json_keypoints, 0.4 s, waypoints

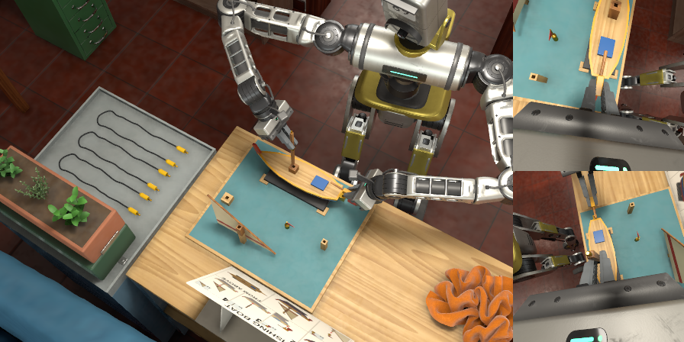R 324 -250 248, 13 56 -82, 97 -22 0, 7. L 370 -57 136, -12 -56 -82, -98 20 0, 11. Base. Camera 1104 57 1681, -41 -23 -88, -35 93 -8
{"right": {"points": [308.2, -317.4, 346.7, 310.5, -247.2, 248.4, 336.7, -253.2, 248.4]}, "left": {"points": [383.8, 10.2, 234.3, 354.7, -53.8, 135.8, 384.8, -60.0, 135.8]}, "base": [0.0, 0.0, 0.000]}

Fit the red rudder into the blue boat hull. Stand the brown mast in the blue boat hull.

{"right": {"points": [307.4, -316.7, 332.3, 313.1, -247.2, 234.1, 332.6, -251.6, 234.2]}, "left": {"points": [379.0, 4.1, 219.6, 354.1, -60.5, 121.1, 373.6, -64.9, 121.1]}, "base": [-0.2, 0.0, 0.000]}
